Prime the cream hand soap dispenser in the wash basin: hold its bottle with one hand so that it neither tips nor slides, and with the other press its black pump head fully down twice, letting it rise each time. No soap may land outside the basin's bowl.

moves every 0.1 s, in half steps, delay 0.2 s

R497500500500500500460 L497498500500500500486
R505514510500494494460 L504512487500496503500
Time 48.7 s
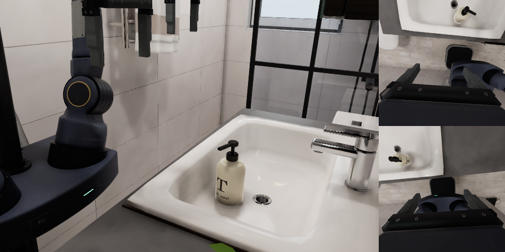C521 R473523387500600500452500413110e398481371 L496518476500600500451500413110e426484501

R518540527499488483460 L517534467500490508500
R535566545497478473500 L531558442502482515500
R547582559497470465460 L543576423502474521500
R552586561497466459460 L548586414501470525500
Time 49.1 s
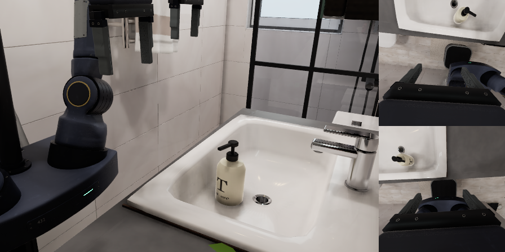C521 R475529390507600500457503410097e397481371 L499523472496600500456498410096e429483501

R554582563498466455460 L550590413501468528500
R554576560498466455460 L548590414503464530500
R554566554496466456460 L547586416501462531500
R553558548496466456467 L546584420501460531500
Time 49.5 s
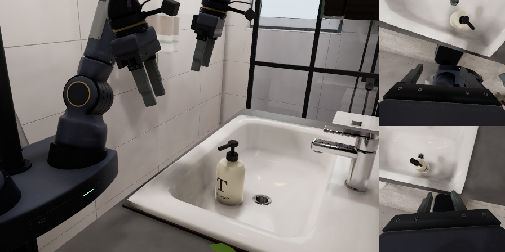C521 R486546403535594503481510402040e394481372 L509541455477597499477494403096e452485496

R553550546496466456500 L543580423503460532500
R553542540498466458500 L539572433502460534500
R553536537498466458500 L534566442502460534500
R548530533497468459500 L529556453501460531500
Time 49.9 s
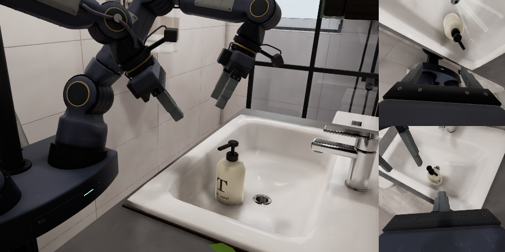C521 R498559413559580512508509401000e398481374 L519558438455589492507494400096e477494486

R540520528497472465500 L521540465503466527500
R528510520499478472500 L516530477501476517500
R519504509499486483500 L515526484499490507500
R509500502499492489500 L509518490
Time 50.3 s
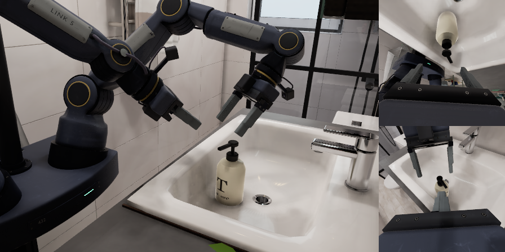C521 R508564420574562526531502405000e404482381 L525569430441578479533500406096e492506479

R503500500 L503510494500500500500
hold
hold
hold
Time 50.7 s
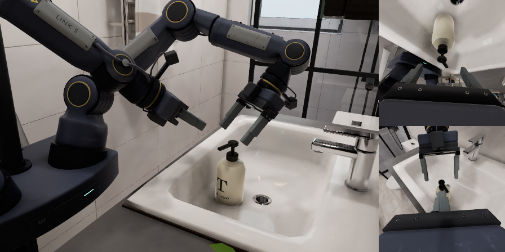C521 R510565421577557530536500407000e406482386 L528573428440577477536500407096e495510477

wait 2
R496498499 L496496499
hold
L496496499
R496498499
hold
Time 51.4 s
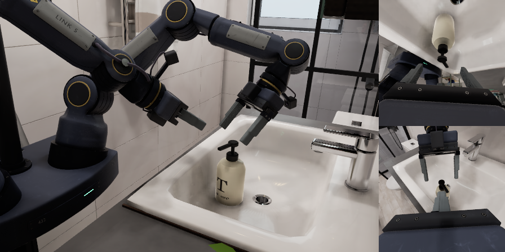C521 R510565421577557529536500407000e406482386 L527572428440577477536500407096e495509477

hold
L496510499
L496528499
L496548499
L496560499
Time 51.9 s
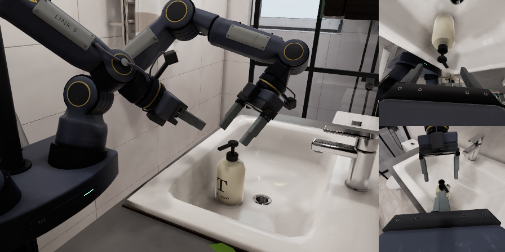C521 R509565421577557529536500407000e406482386 L527575428440577477536500407096e495510477

L497566500
L497568500
L497562500
L497550500
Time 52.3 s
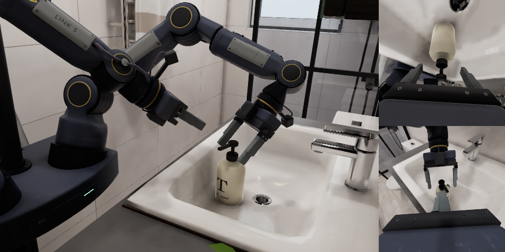C521 R509565421577557529536500407000e406482386 L527587428440577477536500407096e498513477

L497534500
L497522500
L499512499
hold
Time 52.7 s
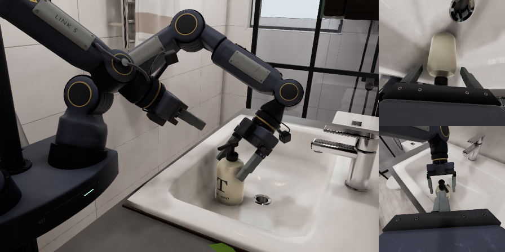C521 R509565421577557529536500407000e406482386 L527596428440577477536500407096e500517476

hold
R501498501 L497498500500500500468
R520500508
R542502516
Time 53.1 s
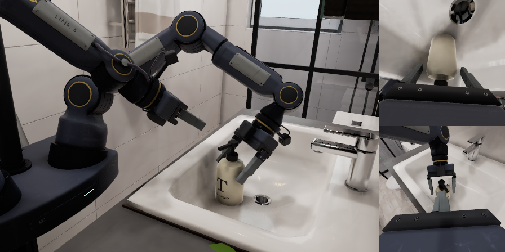C521 R509565421577557529536500407000e406482386 L527598428440577477536500407096e501518476

R556506521
R562510524
R562520524
R559528521500500500500
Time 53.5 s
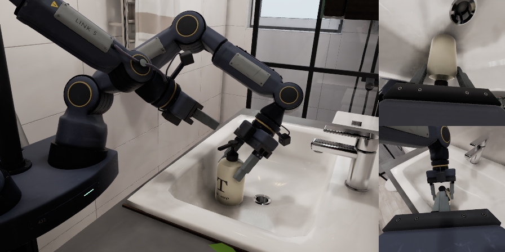C521 R520566425577557529536500407000e416486387 L527598428440576477536500407070e501518476

R539530514 L497498497500500500492
R519526506
R503514503
hold
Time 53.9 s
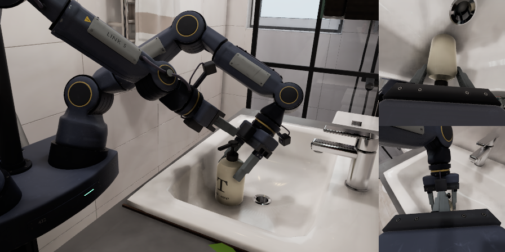C521 R530572429576558529536500407000e424491390 L527598428440576477536500407070e501518476

hold
hold
L497498500
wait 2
R497514500
R497532500
